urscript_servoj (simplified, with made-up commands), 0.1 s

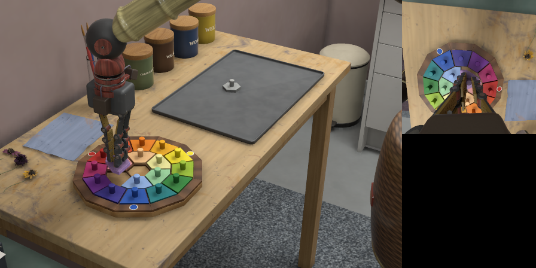R joints -9 46 19 59 0 56 -69, 778 126 933, 1 0 -100, 98 -21 1, 12. Torso joints 263. Base. Camera 339 1233 1721, 18 -83 -53, -98 -21 0
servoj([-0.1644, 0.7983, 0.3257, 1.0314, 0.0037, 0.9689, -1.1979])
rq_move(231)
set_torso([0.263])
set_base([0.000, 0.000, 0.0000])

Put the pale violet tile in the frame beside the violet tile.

servoj([-0.1653, 0.8033, 0.3263, 1.0291, 0.0030, 0.9668, -1.1965])
rq_move(254)
